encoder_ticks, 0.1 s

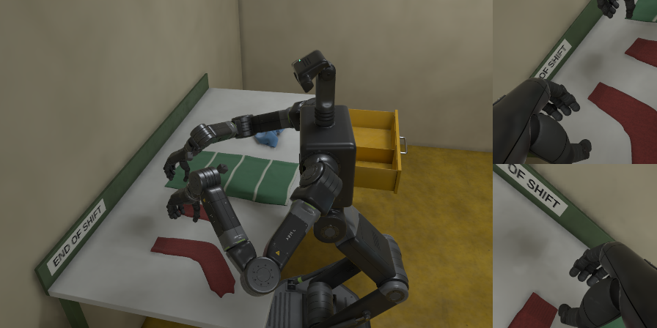R joints 69 21 -62 99 31 -98 66, 546 -60 978, 5 -1 -100, 99 -12 5, 42, tips 15 20 124, 21 76 125, 4 78 125, -12 77 122, -27 80 109. L joints 51 54 -26 122 70 -90 18, 434 230 1042, 2 -1 -100, -86 51 -2, 44, tips 16 -21 124, 21 -79 125, 4 -81 125, -12 -79 122, -27 -80 111. Torso joints 301. Base. Camera 101 1240 1932, 11 -82 -56, -99 -10 -5
2828,2282,1343,3178,2398,934,2800,42,15,20,124,21,76,125,4,78,125,-12,77,122,-27,80,109,2623,2658,1755,3440,2840,1025,2255,44,16,-21,124,21,-79,125,4,-81,125,-12,-79,122,-27,-80,111,301,0,0,2048

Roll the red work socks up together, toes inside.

2812,2280,1328,3163,2381,962,2807,38,16,26,123,21,71,125,4,74,124,-12,75,122,-27,77,109,2536,2673,1761,3492,2863,1097,2181,43,15,-20,124,21,-76,126,4,-77,125,-12,-76,122,-28,-80,109,300,0,0,2048
